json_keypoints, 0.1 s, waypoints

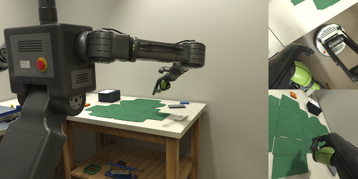R 557 -224 914, 7 11 -99, 50 86 13, 0, tips 33 78 94, 28 107 124, 5 41 64, -10 38 59, -22 38 55. L 283 321 956, -85 -25 -46, -49 13 86, 96, tips 15 9 124, 23 -101 126, 6 -104 126, -10 -40 66, -21 -39 60. Base. Camera -601 -676 1184, 87 47 -18, 47 -88 -3
{"right": {"points": [548.5, -237.0, 1033.3, 552.1, -232.1, 913.1, 562.1, -215.0, 915.7], "thumb": [32.6, 78.2, 94.1], "index": [28.2, 106.8, 123.8], "middle": [5.4, 40.7, 64.0], "ring": [-9.9, 37.6, 59.0], "little": [-21.8, 37.6, 54.5]}, "left": {"points": [385.3, 351.4, 1010.3, 254.0, 328.9, 1005.6, 311.5, 314.1, 905.9], "thumb": [15.3, 8.9, 124.0], "index": [23.2, -101.4, 125.5], "middle": [5.9, -104.3, 125.5], "ring": [-9.8, -40.1, 65.5], "little": [-20.9, -38.8, 59.6]}, "base": [0.0, 0.0, 0.000]}

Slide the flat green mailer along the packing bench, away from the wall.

{"right": {"points": [550.2, -238.0, 1028.9, 553.3, -232.8, 908.7, 563.1, -215.6, 911.3], "thumb": [32.4, 78.4, 94.0], "index": [28.7, 110.8, 121.4], "middle": [5.5, 40.7, 64.0], "ring": [-9.5, 38.2, 59.1], "little": [-22.6, 36.6, 55.6]}, "left": {"points": [396.7, 325.9, 1013.3, 266.2, 308.8, 997.7, 327.9, 294.1, 904.5], "thumb": [15.2, 8.8, 124.2], "index": [23.2, -100.3, 125.6], "middle": [5.9, -104.1, 125.3], "ring": [-10.8, -40.1, 66.1], "little": [-20.5, -38.5, 60.0]}, "base": [0.4, 0.0, 0.000]}
